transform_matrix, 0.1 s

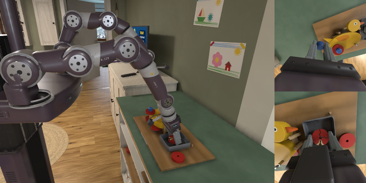R 602 -58 47, 31 8 -95, 23 -97 0, 55. L 562 222 183, 29 2 -96, -29 -95 -11, 26. Base. Camera 375 -718 545, 6 93 -36, 100 -7 0
right matrix: 0.924 0.228 0.307 0.602 0.215 -0.974 0.075 -0.058 0.316 -0.004 -0.949 0.047; gripper: 0.055
left matrix: 0.913 -0.286 0.291 0.562 -0.305 -0.952 0.021 0.222 0.271 -0.108 -0.956 0.183; gripper: 0.026
base: 0.000 0.000 0.000

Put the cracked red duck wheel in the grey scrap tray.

right matrix: 0.923 0.228 0.311 0.601 0.216 -0.974 0.074 -0.059 0.320 -0.001 -0.947 0.035; gripper: 0.045
left gripper: 0.000
